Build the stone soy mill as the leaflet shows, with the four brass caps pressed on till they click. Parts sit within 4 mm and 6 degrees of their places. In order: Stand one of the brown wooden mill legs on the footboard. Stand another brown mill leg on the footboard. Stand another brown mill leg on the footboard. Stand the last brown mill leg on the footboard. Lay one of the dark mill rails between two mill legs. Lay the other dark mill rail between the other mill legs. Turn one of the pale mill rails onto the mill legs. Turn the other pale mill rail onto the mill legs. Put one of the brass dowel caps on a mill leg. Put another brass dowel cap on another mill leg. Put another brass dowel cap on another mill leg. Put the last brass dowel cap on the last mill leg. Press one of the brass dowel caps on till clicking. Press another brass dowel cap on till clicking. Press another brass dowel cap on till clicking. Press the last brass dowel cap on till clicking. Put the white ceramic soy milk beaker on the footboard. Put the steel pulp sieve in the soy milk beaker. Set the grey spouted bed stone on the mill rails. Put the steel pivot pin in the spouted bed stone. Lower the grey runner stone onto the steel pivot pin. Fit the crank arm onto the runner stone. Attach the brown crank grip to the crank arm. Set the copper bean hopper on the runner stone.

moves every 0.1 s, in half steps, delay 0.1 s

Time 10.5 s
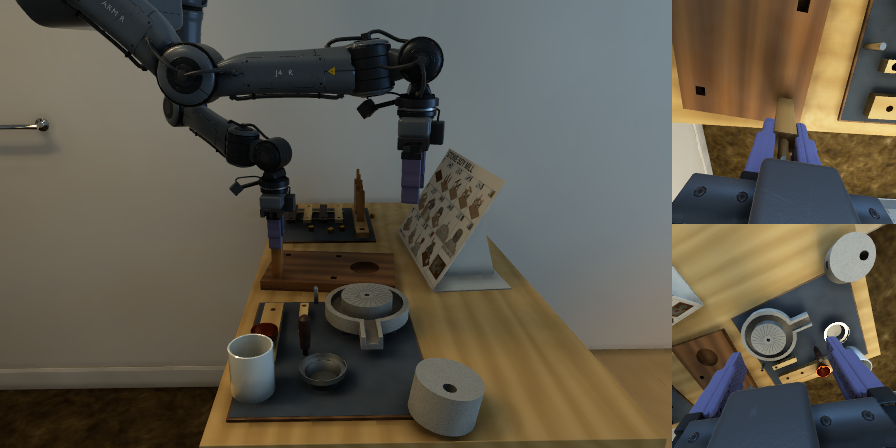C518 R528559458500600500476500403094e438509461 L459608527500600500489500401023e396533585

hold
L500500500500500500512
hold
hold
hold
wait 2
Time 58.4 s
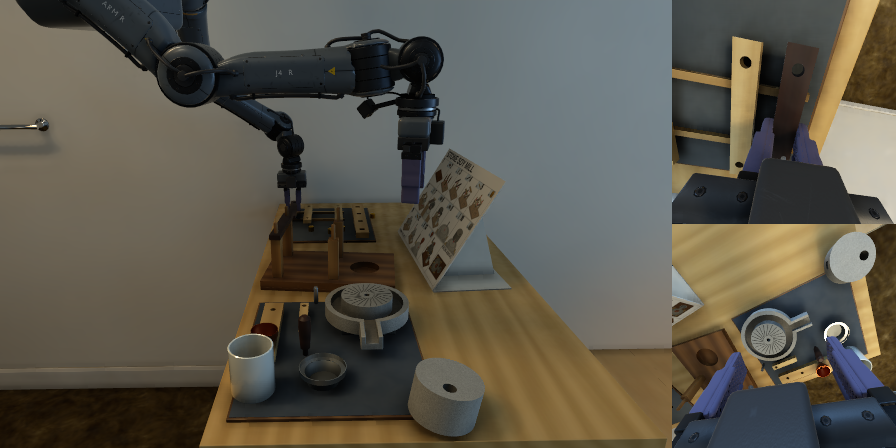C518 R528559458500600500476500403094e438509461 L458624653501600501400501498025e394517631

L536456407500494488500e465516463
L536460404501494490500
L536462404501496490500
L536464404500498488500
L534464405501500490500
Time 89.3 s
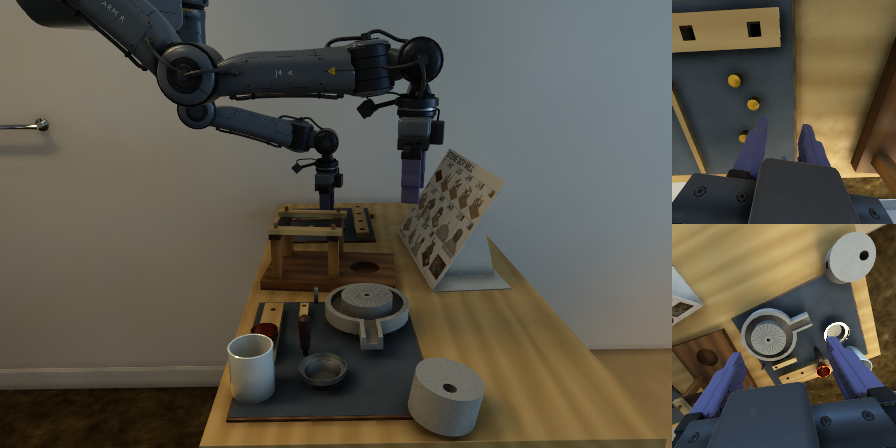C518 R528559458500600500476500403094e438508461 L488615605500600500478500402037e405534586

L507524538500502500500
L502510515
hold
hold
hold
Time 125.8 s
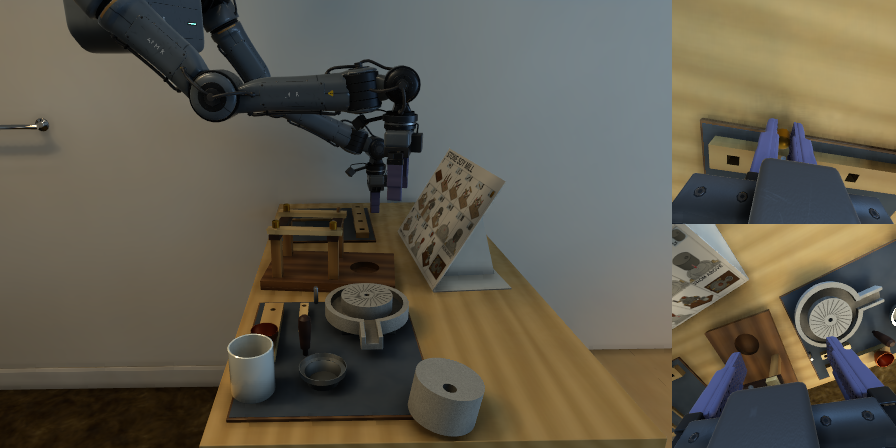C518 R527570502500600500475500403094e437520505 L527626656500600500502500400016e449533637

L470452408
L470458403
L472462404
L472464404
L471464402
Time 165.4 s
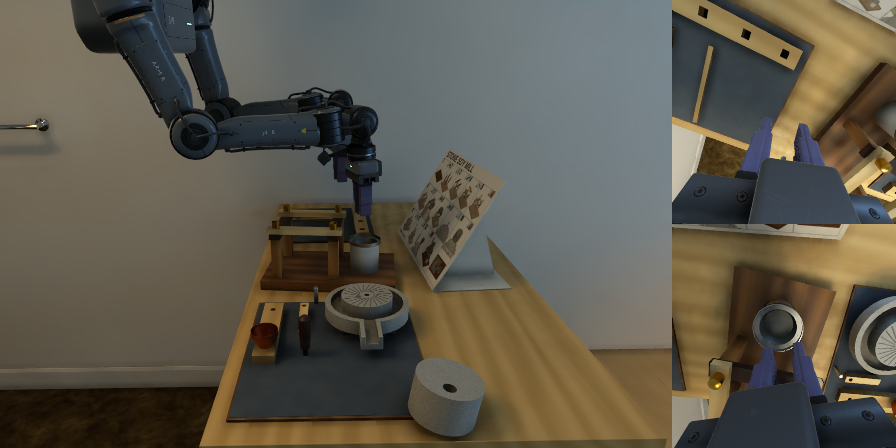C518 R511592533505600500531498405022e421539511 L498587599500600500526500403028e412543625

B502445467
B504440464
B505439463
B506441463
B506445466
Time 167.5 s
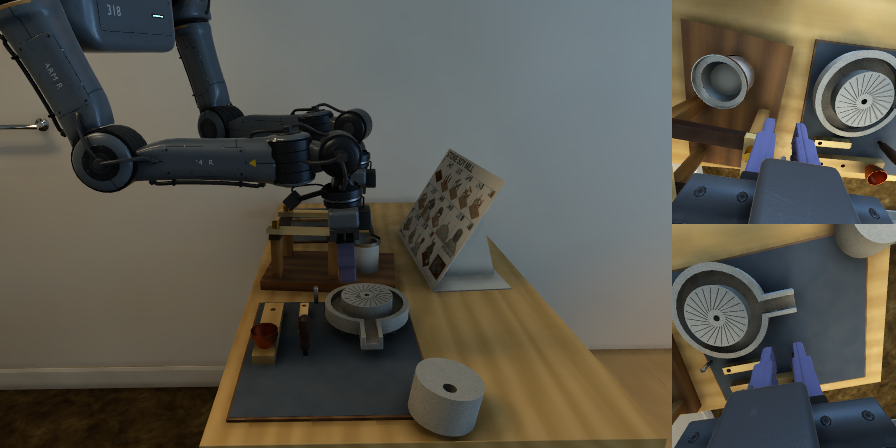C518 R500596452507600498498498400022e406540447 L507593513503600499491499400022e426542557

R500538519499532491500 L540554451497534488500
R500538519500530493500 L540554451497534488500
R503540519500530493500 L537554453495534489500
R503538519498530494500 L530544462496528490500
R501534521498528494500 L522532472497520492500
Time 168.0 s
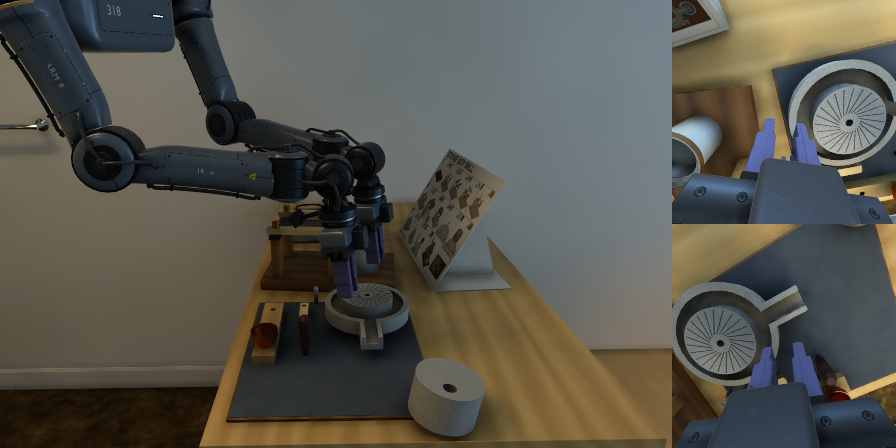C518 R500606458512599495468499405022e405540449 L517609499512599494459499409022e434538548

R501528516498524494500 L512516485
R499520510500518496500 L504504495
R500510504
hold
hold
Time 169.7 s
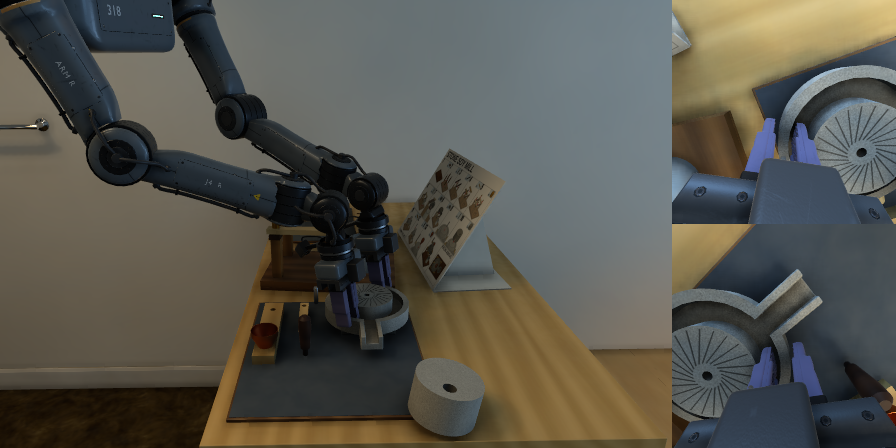C518 R500623461515598491451500413022e408539453 L520623495515598492451500413022e440535544

hold
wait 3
L500500504500500500500
hold
hold
R500474500501496502500 L499474503500500500500
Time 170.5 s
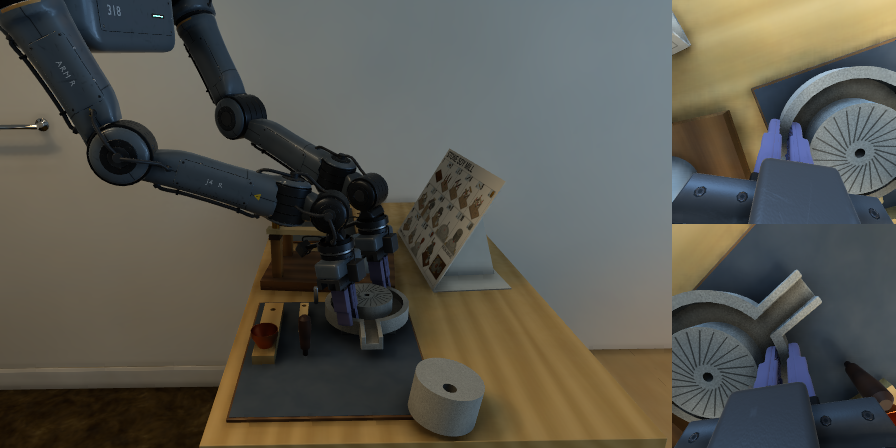C518 R501622461515598491450500413013e408539453 L520623495515598492452500412011e440535544

R499446498501494502500 L495446503500496500500
R507422489501486497500 L493420500499488498500
R512406481500476496500 L486404497499480498500
R508410479500472496500 L475410494499474498500
R506422480500470496500 L469422496499472498500
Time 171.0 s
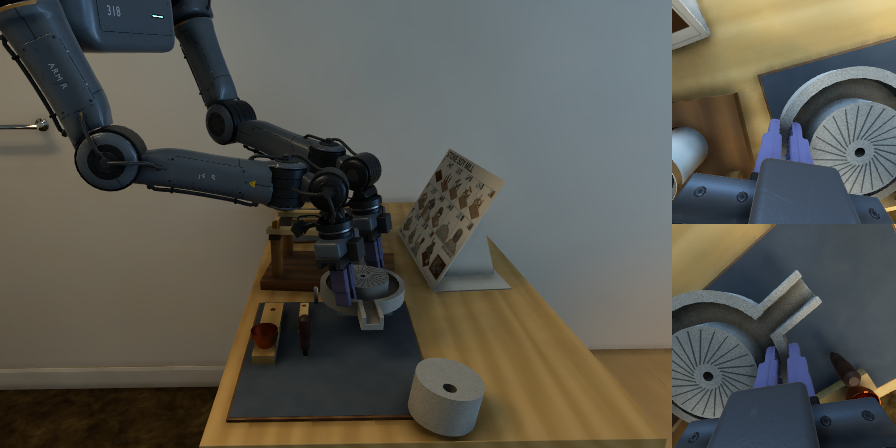C518 R500609460514599494459500409013e404540450 L515609496516599494461500408011e433539548

R505428482498468497500 L467428497500472500500
R508426483498468497500 L468428494498470501500
R510426482500468496500 L470428490497470499500
R509434485501468497500 L469428491499470498500
R509426487501470497500 L469428491499470498500
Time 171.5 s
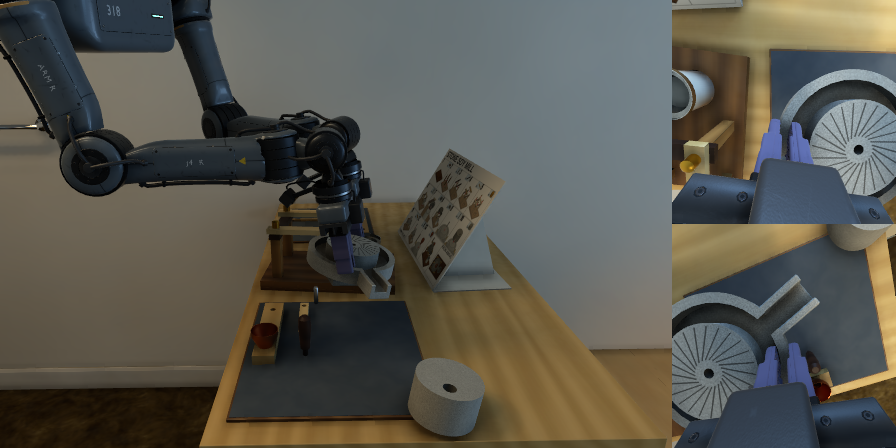C518 R500592455516599498487500401013e401541447 L505591494517598498488500401011e429541555

R507424489501470497500 L468428490497472499500
R507434489501474497500 L472438489498474501500
R506450491501480497500 L480452491500480500500
R507468496501488497500 L491468496
R503482498
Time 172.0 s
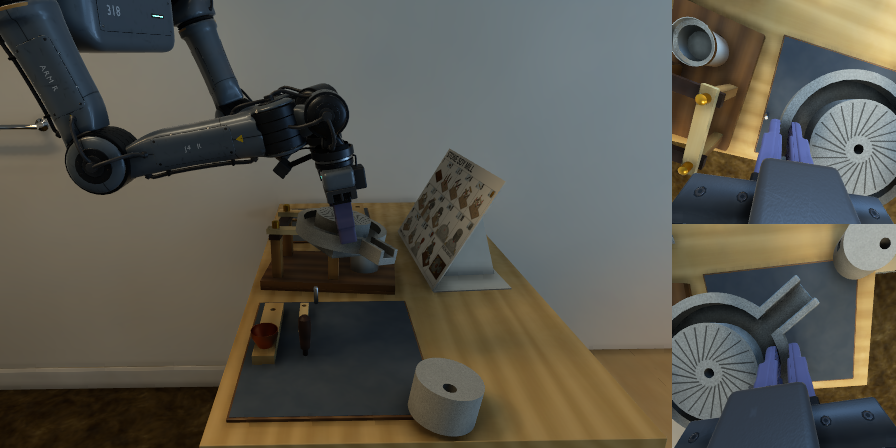C518 R500577453516599502512500401013e403541449 L496577492518598503512500401011e436539561

hold
hold
B500500501
B498501507
B496501518
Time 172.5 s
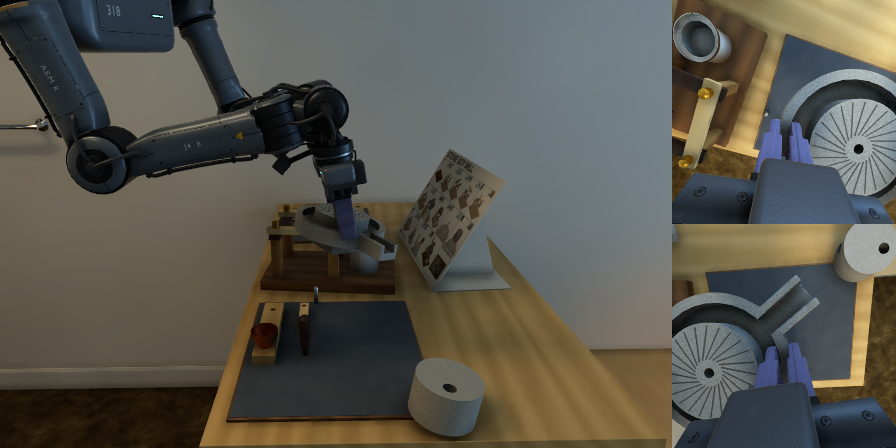C518 R500576453516599502513500401013e403541450 L495576492518598503514500401011e436539562

B493500532
B491500545
B489500555
L504490502500500500500 B487500563
B485500569
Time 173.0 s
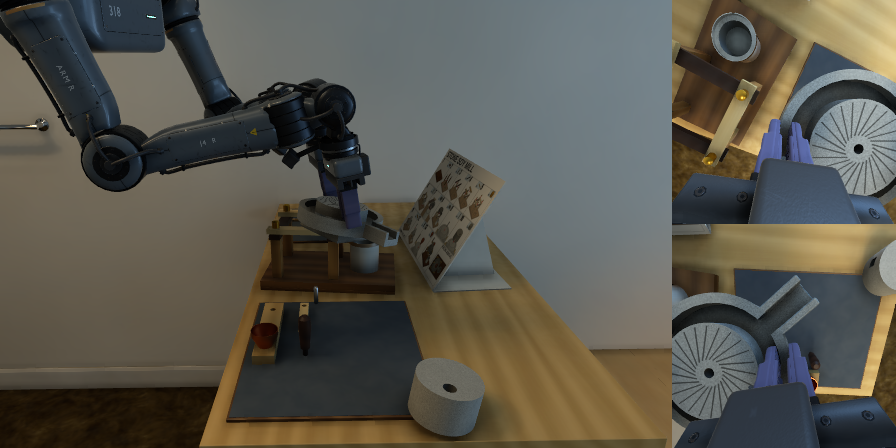C518 R503576471516599504526500404013e407541454 L492576509517598505527500404011e425539570

L503492501 B485500572
B485500573
B485500572
B486500568
B487500561
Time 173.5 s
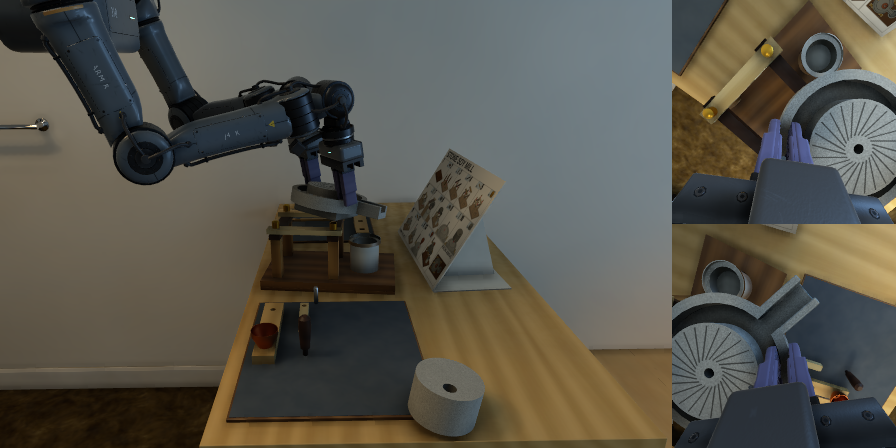C518 R501576507514599508552500414013e413541465 L480576541515598509552500415011e398539581

B489500553
B491500543
B494500530
B497500517
hold
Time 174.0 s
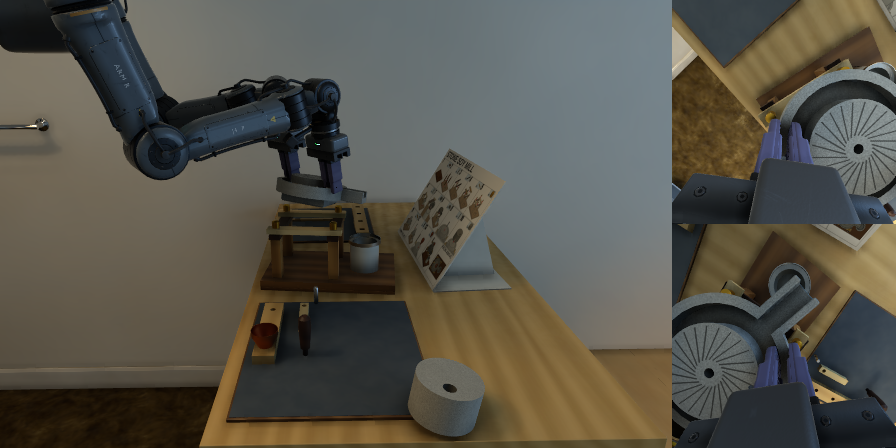C518 R493576531512599511567500426013e415541473 L467576560513598512567500426011e379539584

hold
hold
hold
hold
R503496498500492500500 L495498492500492500500
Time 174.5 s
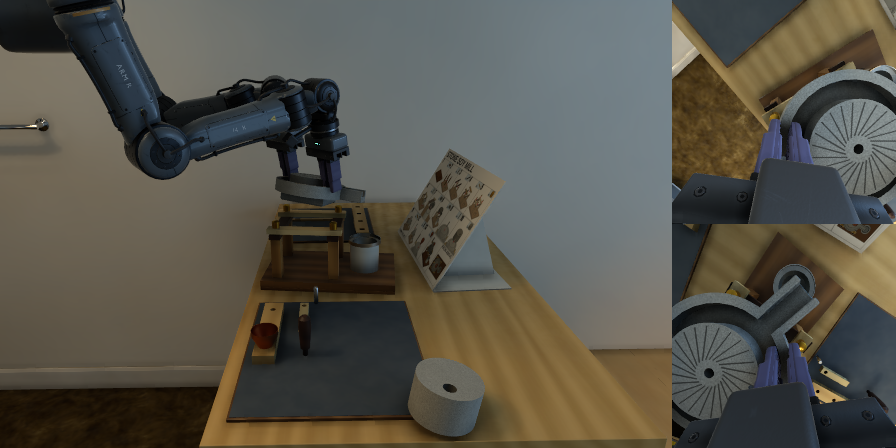C518 R493576532512599511567500426013e415541473 L466576561513598512568500427011e379539584

R502502496500482500500 L487502480500482500500
R501506494502476499500 L480506472500476500500
R502510496502474499500 L482510471500476500500
R503522498502480499500 L489522479499482498500
R503530498500490500500 L494530487499488498500
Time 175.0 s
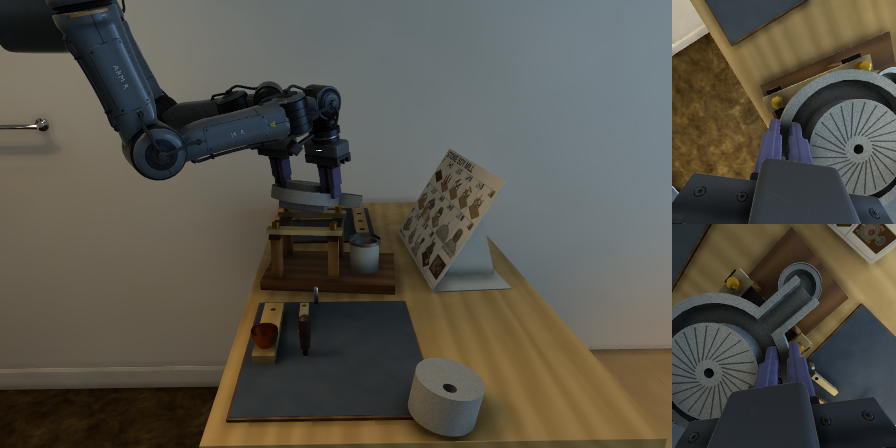C518 R493581531510599513580499440013e413541474 L462581554510598515580500441011e378539584

R502518499501494502500 L498518494
hold
hold
R506488501505500497500 L507490503504500495500
R506490501508500495500 L506492501507500493500
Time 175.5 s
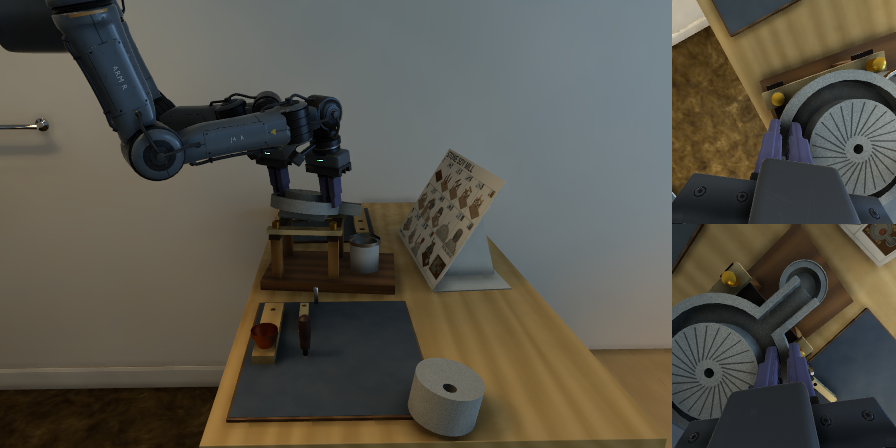C518 R493584530510599513581500442013e413541474 L461584553510598515582500442011e377540583

R506490501510500494500 L506492501510500494500
R507490503510500494500 L507492503510500494500
R507490503510500494500 L507492503509500492500
R506490501510500494500 L506492501509500492500
R506492501510500494500 L506492501508500495500
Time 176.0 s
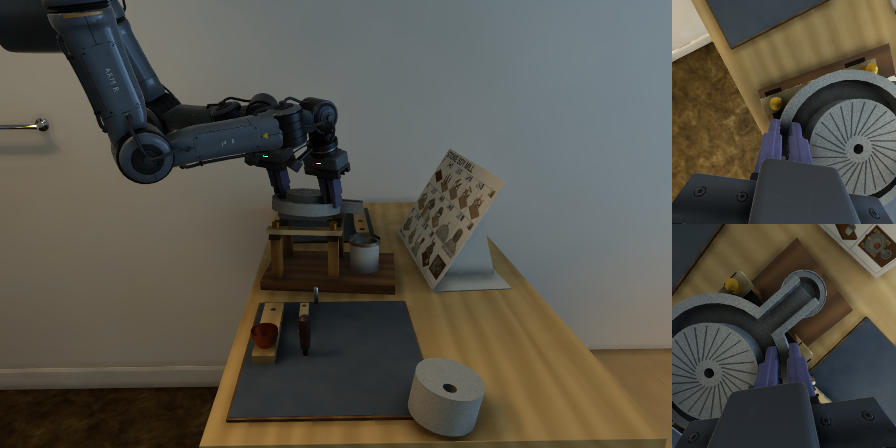C518 R494585531516596522581500442013e408542473 L462584554516596524582500442011e380538588

R506492501510500494500 L507492503508500495500
R507490503510498494500 L506492501509500492500
R506490501510498494500 L506492501507500493500
R503492501 L504494502505500497500
hold
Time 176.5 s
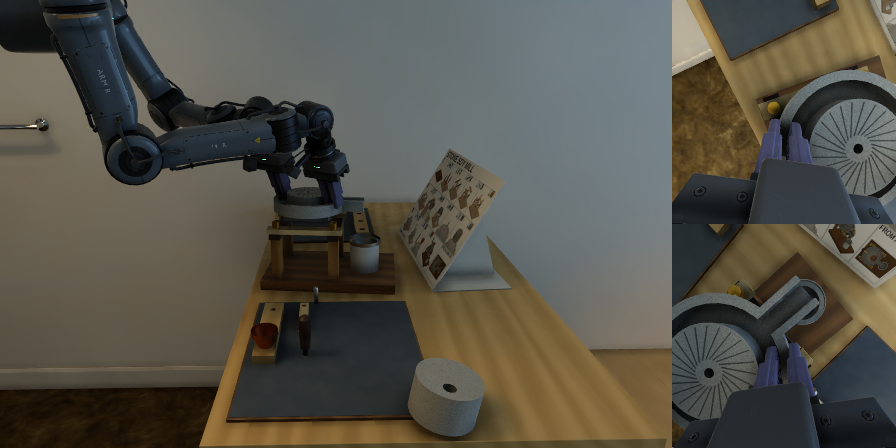C518 R494585531521593529581500441013e403543474 L462584554522592531582501442011e384535592

hold
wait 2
R503494501503498498500 L503496501
R502500503 L500500500502498499500
R501502502504498500500 L500502500
R503502501 L502502499
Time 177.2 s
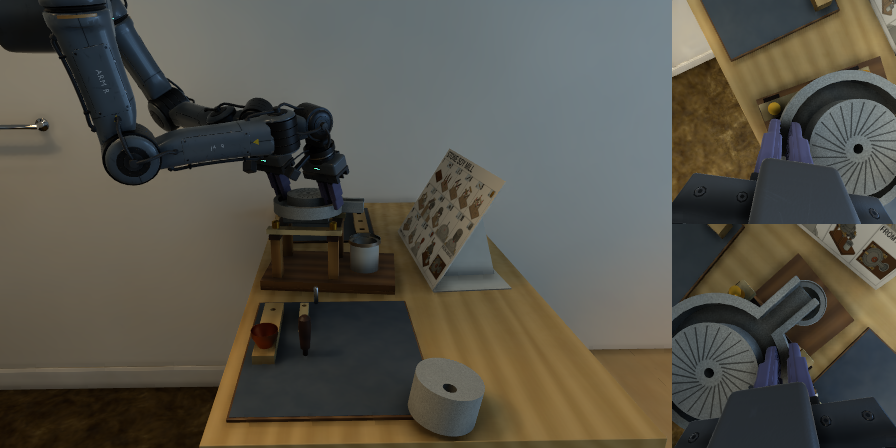C518 R494586531521593531582501442013e402543475 L462585554521592533582501443011e384535593

R503500501 L504502500
R503500501 L503502501
R503500501 L503502501
R503502501 L502504499
R503502501 L502504499
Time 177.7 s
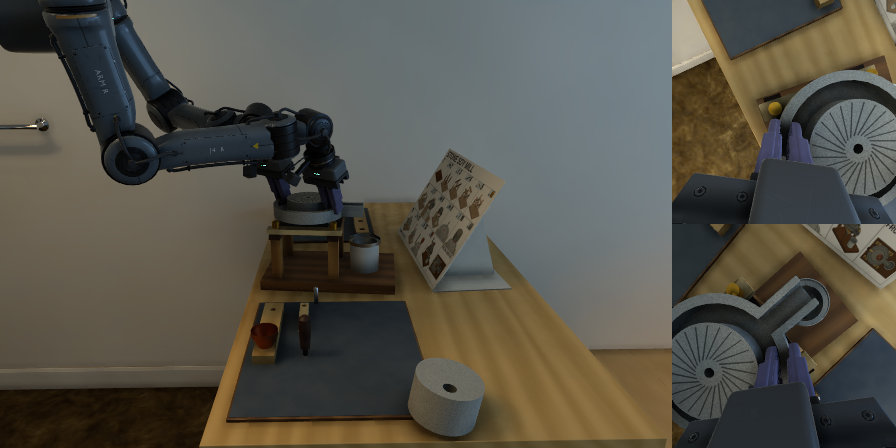C518 R494588531521593531581501442013e402543474 L462588554521592532582501443011e383536592

R503502501 L503502501
R503500501 L503502501
R503500501 L503502501
R502500499 L503502501
R500500500 L503502501
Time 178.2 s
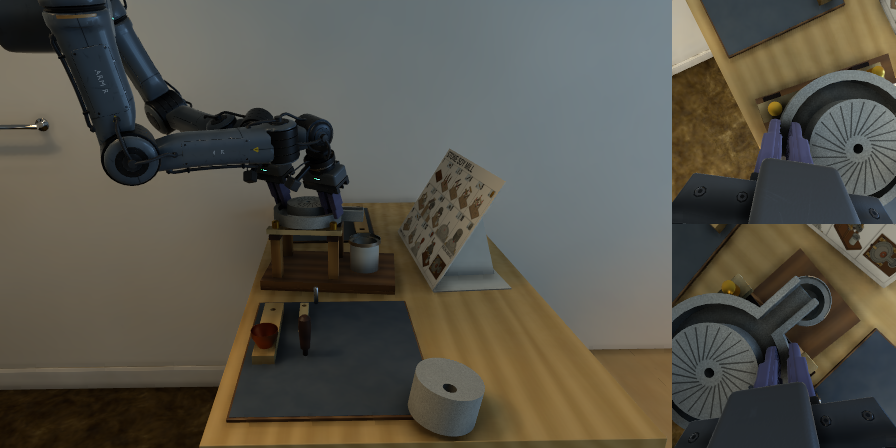C518 R494591531521593531582501442013e402543474 L462591554521592532582501443011e382536590

R500502500 L500504500
R498506501 L498506501
hold
hold
hold
R499492498500500500500 L500494500
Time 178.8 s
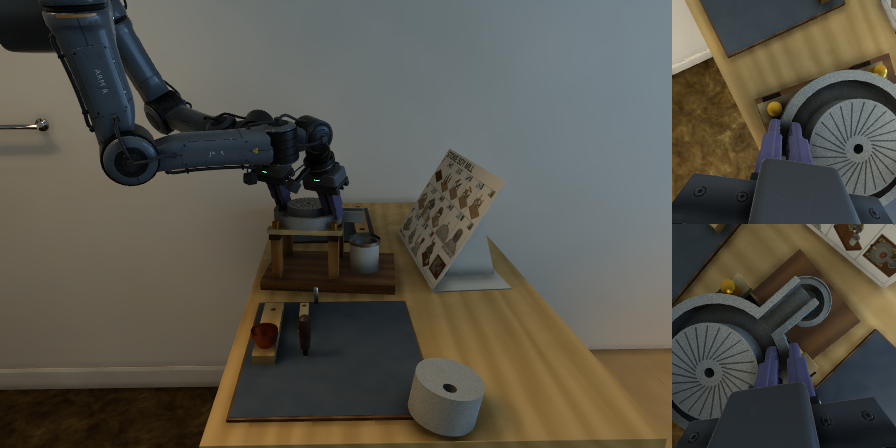C518 R494592531522592531582501442013e402543473 L462591554522592532582501443011e382537590

hold
L502494499
R503492501
R502492499500500500500
hold
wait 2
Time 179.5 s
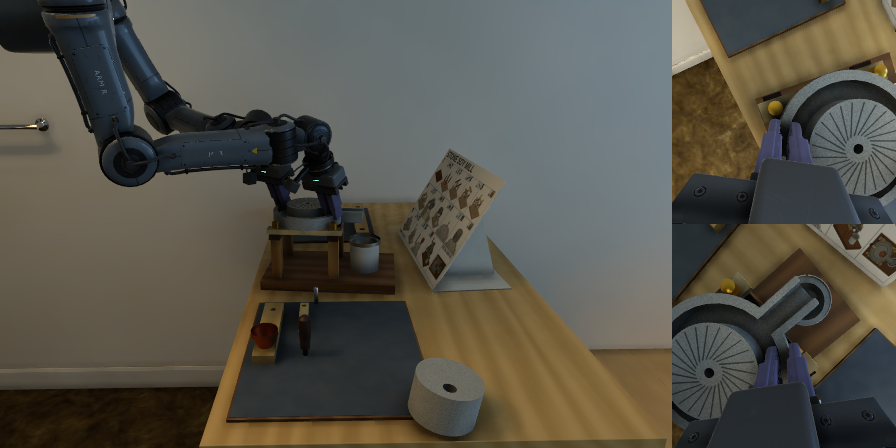C518 R494592531522593531581500442013e402543473 L462591554522592532582501443011e382537590

hold
R503500501500500500510 L503500501500500500512
hold
hold
hold
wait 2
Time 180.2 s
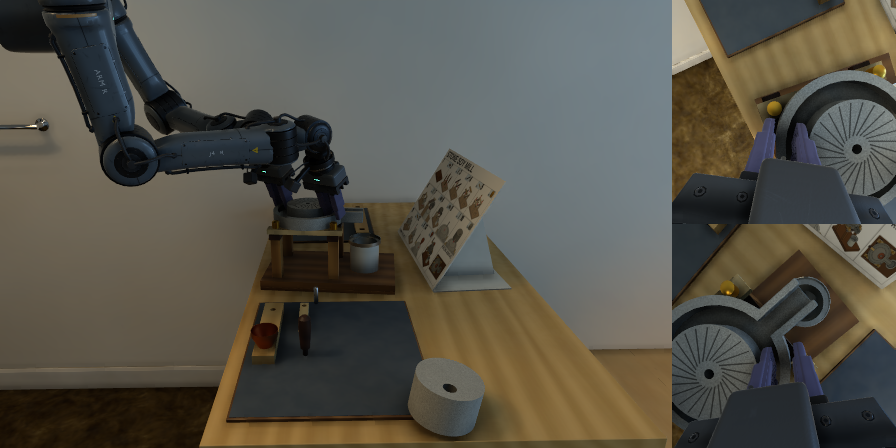C518 R495591531522592531581500442023e402543473 L462591554522592532582501443023e382537590

R497490499501498502500 L498492501
R497468499 L498476501
R492462477494504502506 L494462516
R481476432481512500500 L485458543
R466498401474518500500 L474472564
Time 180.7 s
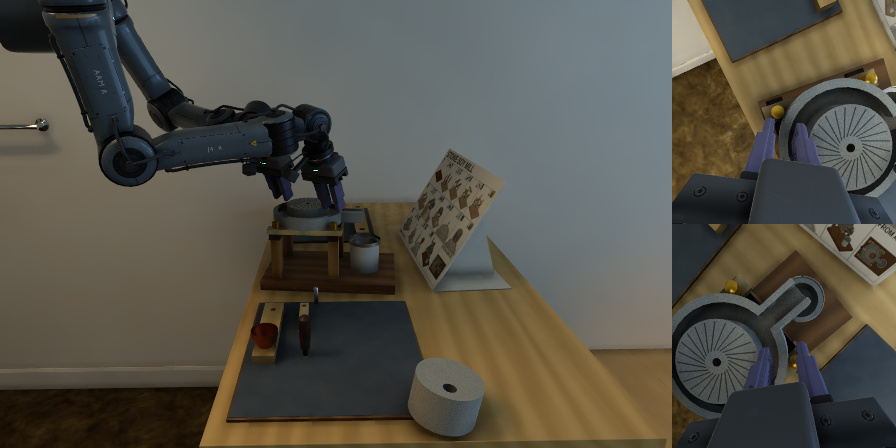C518 R493585527522594528580499440029e401543473 L461585557522592532582501443023e383535593

R454518397474522500500 L468492577
R454542413482526502500 L466504585
R462570436496530505500 L467506587
R479588456507530507500 L471506578
R497596466511528507500 L477504562
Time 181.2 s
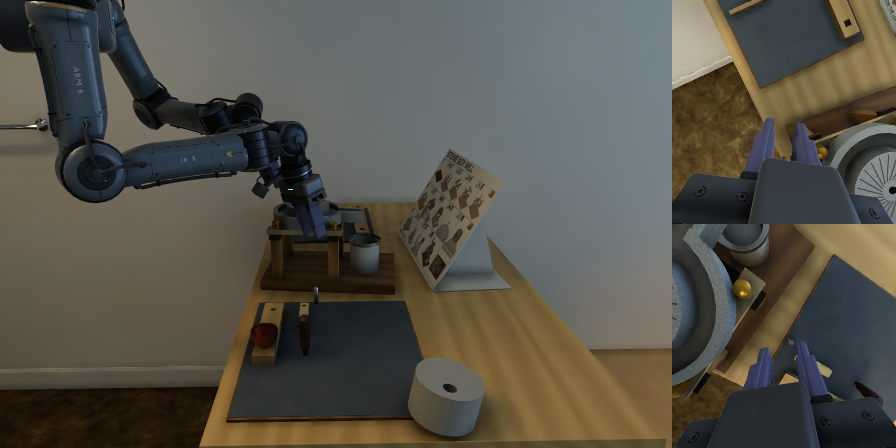C518 R483597504524597508564491424029e396545448 L453584579522592532582501443023e369535606

R507588474513524506500 L487502536
R508572483509516504500 L497500514
R505546492
R502518496502502499500
hold
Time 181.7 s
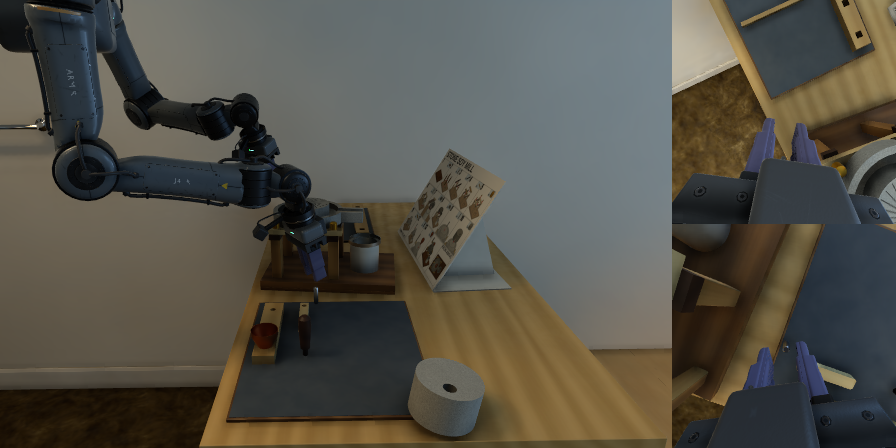C518 R484616499522597512552500414029e391545455 L450584585522592532582501443023e361536608

hold
hold
hold
hold
R500514500
R502530499
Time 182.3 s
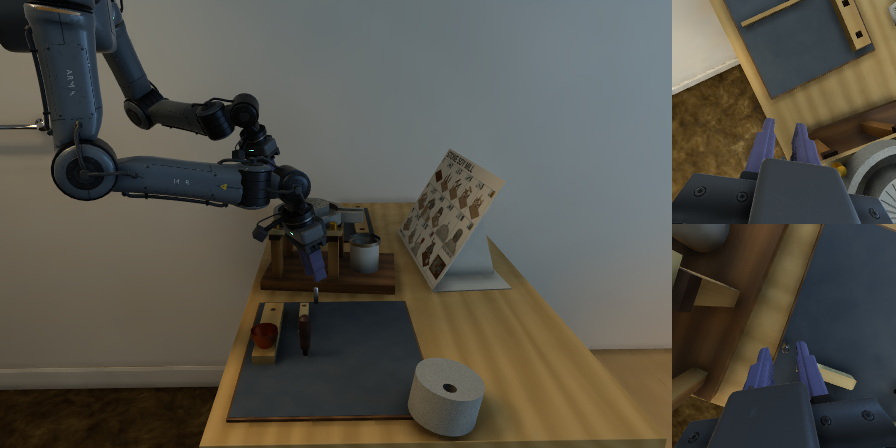C518 R484616499522597513551500414029e391545455 L450584585522592532582501443023e361535608

R502536499
R500534500
R497530499
R499522498
R500510500
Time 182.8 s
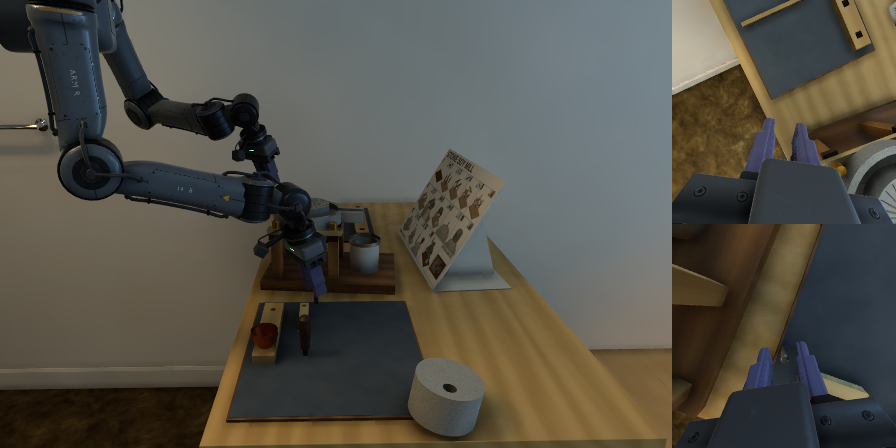C518 R484625499522597513551500414029e393545455 L450584585522592532582501443023e361535608

hold
hold
R500500500500500500471
hold
hold
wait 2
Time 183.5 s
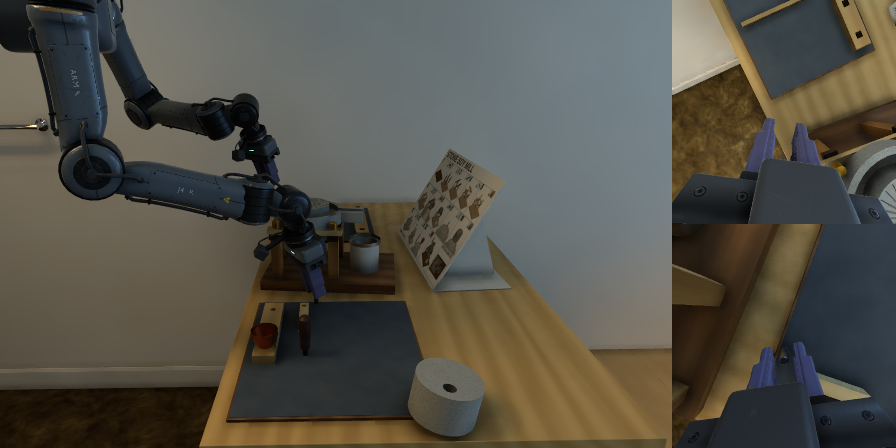C518 R484626499522597513551500414016e393545456 L450584585522592532582501443023e361535608

hold
hold
hold
R500474500
R500448500
R501426502
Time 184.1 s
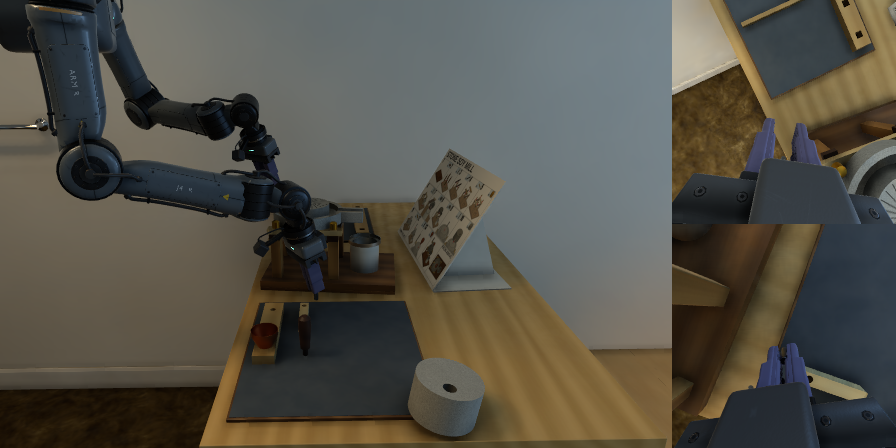C518 R484622499522597513551500414009e393545455 L450584585522592532582501443023e361535608

R501410502
R500402504
R500402507
R499402513
R499404517
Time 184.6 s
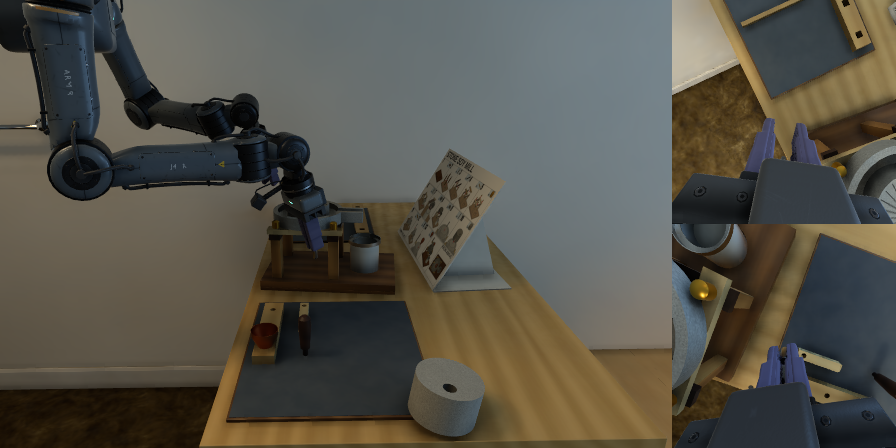C518 R484596500522597513551500414009e389545455 L450584585522592532582501443023e361536608

R499414532
R497426552
R492450574
R490474589
R488488597
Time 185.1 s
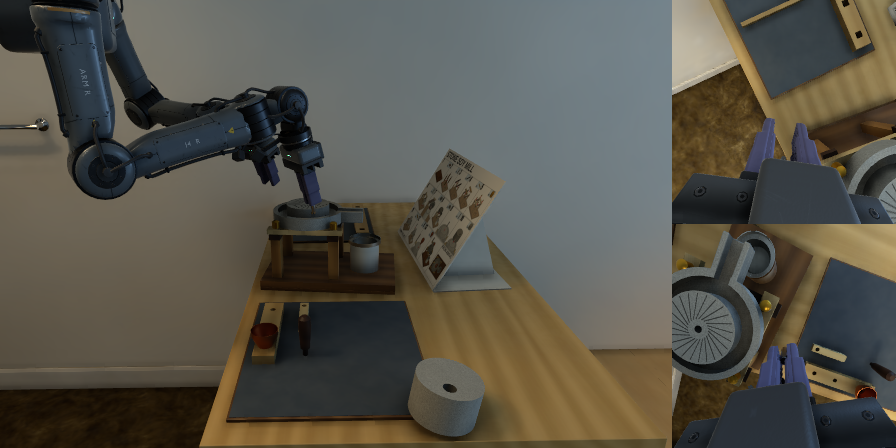C518 R482577514522597512551499414009e397545456 L450584585522592532582501443023e361535608

R489488599501500502500
R490490596
R489496592500500500500
R492512566
R496524538
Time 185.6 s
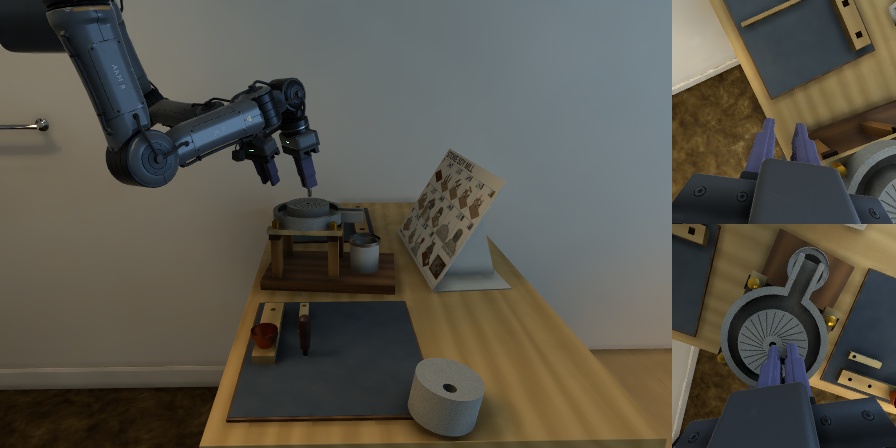C518 R479575540522597512551499414009e412543463 L450584585522592533582501443023e362535608

R495518515
R498506504
hold
hold
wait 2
R496502498
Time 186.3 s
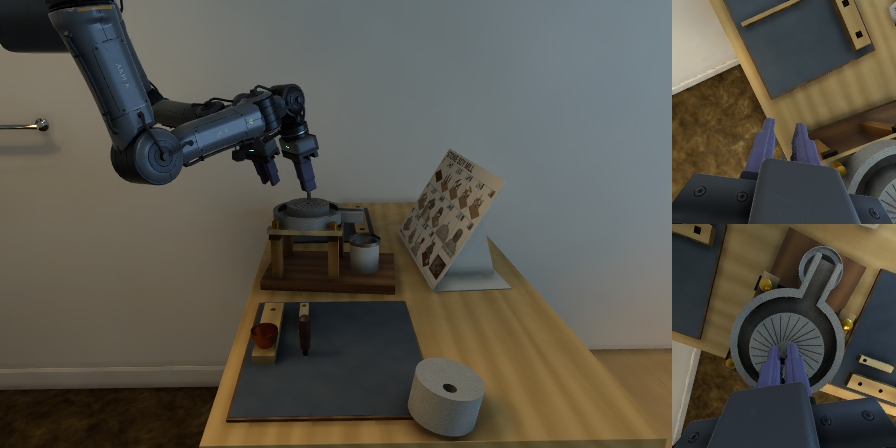C518 R479578543522597512551500414009e413543466 L450584585522592532582501443023e361535608

R495506496
R495508496
R496508498499500503500
R500508500
R500510500500500500500
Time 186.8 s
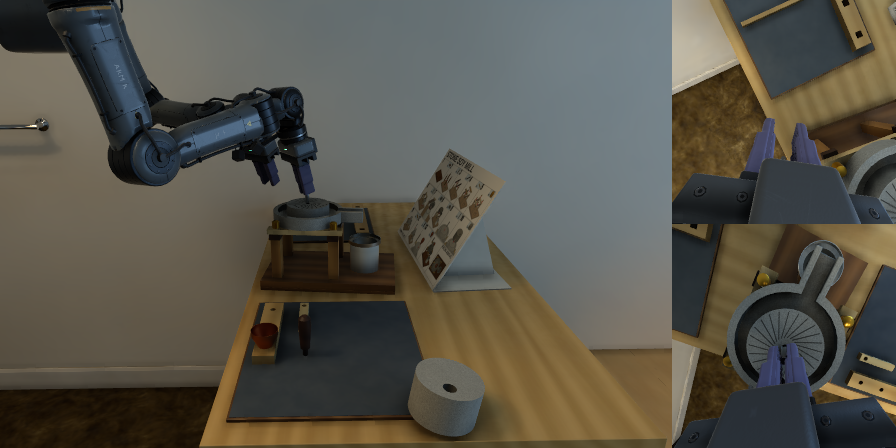C518 R478580542520597512551500414009e412543465 L450584585522592532582501443023e361535608

R500510500
R499512498
R500510500
R500510500
R500510500
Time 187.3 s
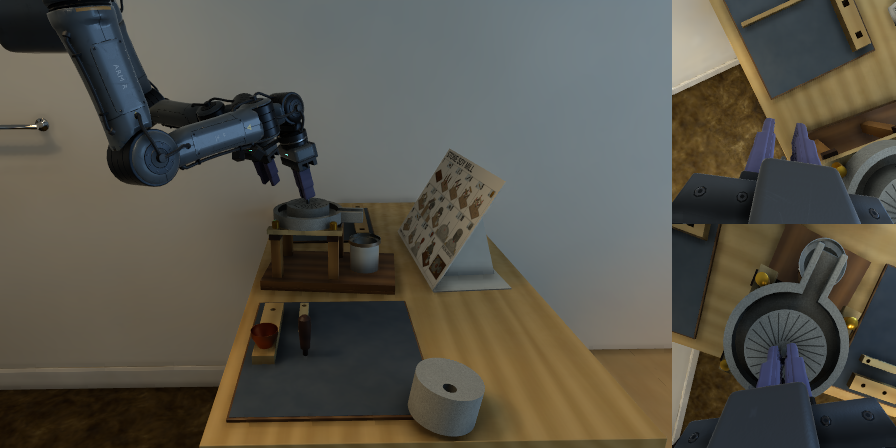C518 R478583542521597512551500414009e412543465 L450584585522592532582501443023e361535608

R497510499
R497508499
R499510498
hold
hold
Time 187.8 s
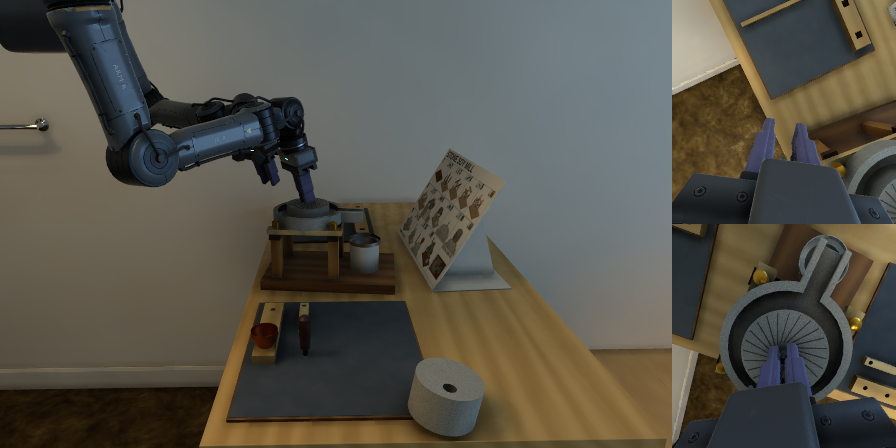C518 R478585542521597512551500414009e411543464 L450584585522592532582501443023e361535608

hold
R498502501500500500511
hold
hold
R500500500
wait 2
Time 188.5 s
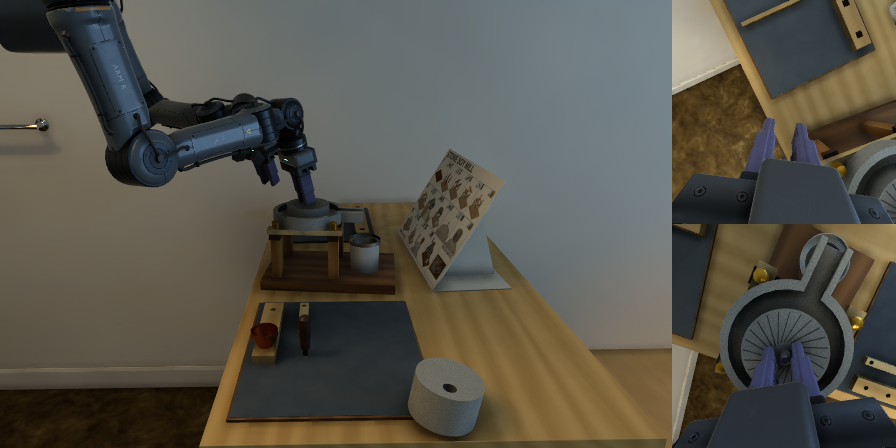C518 R478586542521597512551500414020e411543464 L450584585522592532582501443023e361535608

R500484500 L510496501500504500500
R501456502 L527490505498512501500
R516436506498508501503 L545482507496522505500
R537432514495522503500 L560474509494528506500
R555438520493532504500 L570470513494532506500
